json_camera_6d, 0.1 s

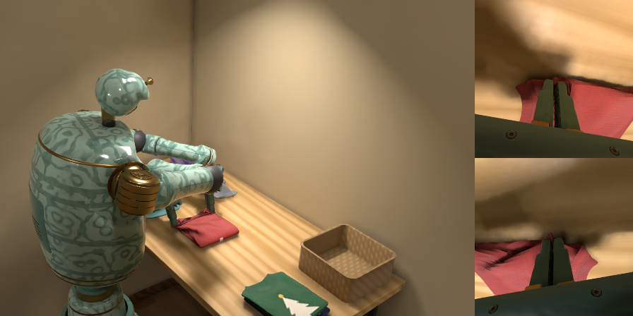R -234 235 1854, 22 92 34, -65 -12 75, 2. L -104 195 1959, 10 96 25, 64 13 -76, 4. Base. Camera 1041, 6 -91 -42
{"right": {"position": [-0.234, 0.235, 1.854], "rotation": [-0.726, 0.381, -0.572, -0.653, -0.121, 0.748], "gripper": 0.002}, "left": {"position": [-0.104, 0.195, 1.959], "rotation": [0.764, -0.234, 0.602, 0.637, 0.126, -0.760], "gripper": 0.004}, "base": [0.000, 0.000, 0.000]}

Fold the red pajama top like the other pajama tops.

{"right": {"position": [-0.234, 0.236, 1.855], "rotation": [-0.726, 0.381, -0.572, -0.653, -0.120, 0.748], "gripper": 0.042}, "left": {"position": [-0.104, 0.195, 1.959], "rotation": [0.764, -0.234, 0.601, 0.637, 0.126, -0.760], "gripper": 0.044}, "base": [0.000, 0.000, 0.000]}
